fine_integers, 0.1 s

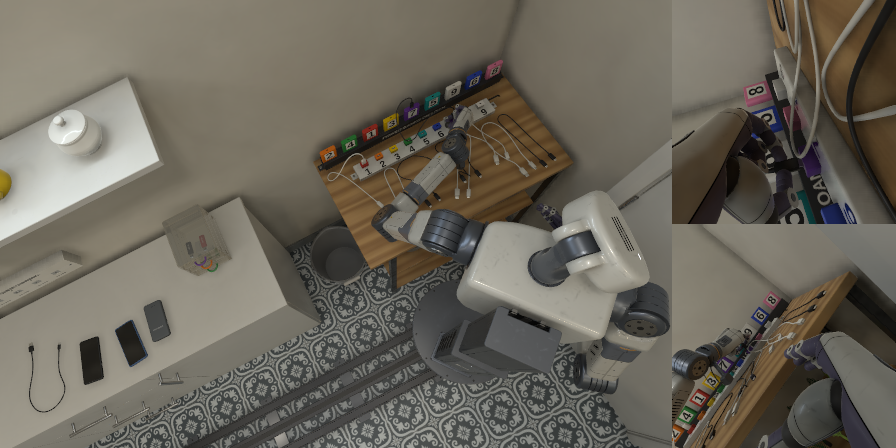R 346 -30 842, -3 100 2, 100 3 1, 96, tips 15 -12 123, 21 106 124, 4 106 125, -13 107 122, -28 104 102. L 615 371 876, 54 72 -44, -81 58 -3, 1, tips 17 -36 105, 19 -59 108, 7 -45 63, -10 -43 57, -21 -41 51. Base. Camera -270 212 2256, 23 25 -94, 42 -90 -13
34581,-3040,84163,-11607,-12199,-12043,9600,1496,-1205,12306,2111,10567,12423,395,10634,12532,-1254,10671,12162,-2810,10439,10221,61476,37145,87622,-9617,18364,5604,57,1704,-3617,10497,1905,-5885,10799,674,-4463,6314,-996,-4255,5674,-2141,-4141,5130,0,0,0

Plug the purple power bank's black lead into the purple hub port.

34609,-3024,84145,-11611,-12197,-12038,9600,1492,-1200,12307,2112,10562,12425,393,10631,12533,-1256,10666,12164,-2811,10436,10223,61278,37195,86716,-9618,18411,5633,0,1951,-5111,9640,2136,-4255,9765,670,-4460,6335,-996,-4355,5575,-2102,-4138,5188,0,0,0
